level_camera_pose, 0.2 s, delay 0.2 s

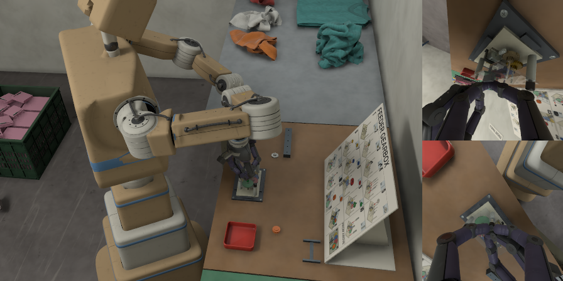R 19 1128 1092, 1 100 0, -66 0 75, 5, tips 0 -13 131, 0 9 131. L 49 1136 1112, 13 61 -78, 89 28 37, 0, tips 0 2 141, 0 -8 146. Base. Camera 1196, -4 66 75, 100 7 0
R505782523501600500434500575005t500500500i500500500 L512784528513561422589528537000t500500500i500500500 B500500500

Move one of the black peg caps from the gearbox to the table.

R505779522500600500432500574000t500509494i500485490 L511786528512563423588528537000t500504503i500509497
